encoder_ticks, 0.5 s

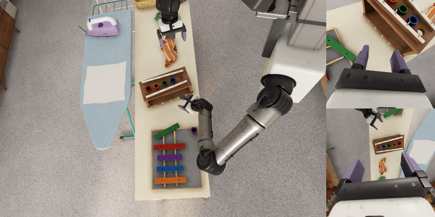R joints 108 9 -81 76 113 -93 127, 515 69 600, -6 25 -97, 82 57 10, 94. L joints 46 53 -89 121 -5 -56 -98, 465 190 168, 76 -20 -61, -25 -97 0, 56. Torso joints 493. Base. Camera 190 682 1483, 27 -30 -92, -93 -32 -17
3279,2145,1129,2912,3333,995,3490,94,2566,2650,1039,3421,1988,1409,935,56,493,0,0,2048

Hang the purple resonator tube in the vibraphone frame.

3279,2145,1129,2912,3333,995,3490,94,2423,2787,1051,3494,1824,1350,1098,56,493,0,0,2048
